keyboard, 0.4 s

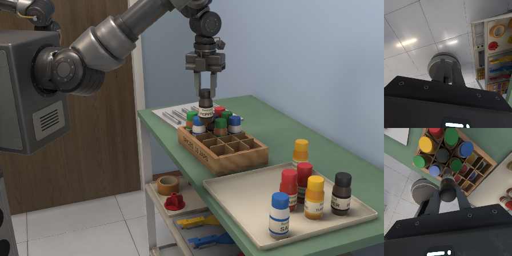R 33 383 1271, 0 100 0, 93 0 -36, 36. L -526 443 1590, 0 100 0, 99 0 -16, 16. Base. Camera 1375, -1 36 93, 100 2 0

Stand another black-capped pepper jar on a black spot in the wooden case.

R> f52 s1 x5
